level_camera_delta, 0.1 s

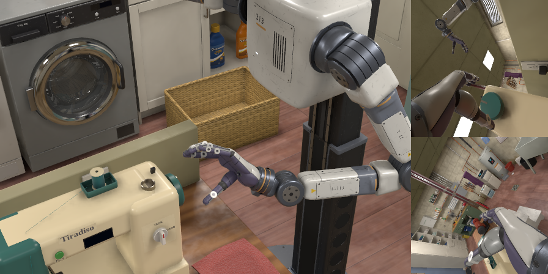R -250 534 1297, -18 4 -98, -94 28 19, 96, tips 15 -12 123, 21 106 124, 4 106 125, -13 107 122, -28 104 102. L -43 946 1099, -86 0 -50, 36 71 -61, 96, tips 15 12 123, 21 -106 124, 4 -106 125, -13 -107 122, -28 -104 102. Camera 2030, -2 60 80, 100 3 0

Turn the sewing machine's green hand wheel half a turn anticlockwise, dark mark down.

R500500500 L493500493500500500500m500500500
